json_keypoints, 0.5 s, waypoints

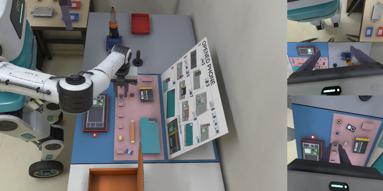R 468 -150 38, -1 0 -100, 99 -14 -1, 29. L 292 90 285, 0 0 -100, 0 100 0, 128. Base. Camera 398 -758 981, 15 52 -84, 98 -17 7
{"right": {"points": [469.2, -150.5, 157.7, 443.9, -146.9, 37.8, 492.9, -154.0, 37.5]}, "left": {"points": [291.6, 89.9, 404.8, 291.6, 163.8, 284.8, 291.9, 15.8, 284.9]}, "base": [0.0, 0.0, 0.000]}

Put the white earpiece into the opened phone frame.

{"right": {"points": [469.7, -150.0, 138.8, 445.2, -146.6, 18.8, 494.3, -152.8, 18.8]}, "left": {"points": [291.6, 89.9, 404.7, 291.5, 163.7, 284.6, 291.8, 15.7, 284.9]}, "base": [-0.2, 0.0, 0.000]}
